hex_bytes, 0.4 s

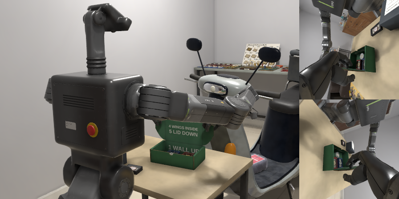R 260 470 1450, -36 83 43, -90 -18 -40, 27, tips 15 26 125, 23 68 125, 7 68 125, -10 40 66, -22 39 60. L 19 471 1587, 54 83 -13, -9 21 97, 27, tips 15 -26 124, 24 -68 126, 6 -68 126, -10 -41 66, -21 -39 60. Base. Camera 1407, -1 22 98, 100 4 0

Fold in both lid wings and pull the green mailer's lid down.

7FD8077FB800800800D118008488068007BB8008007C2806800800800800800800800800800800800800D168017C4804801842806800844806800800800800800800800800800
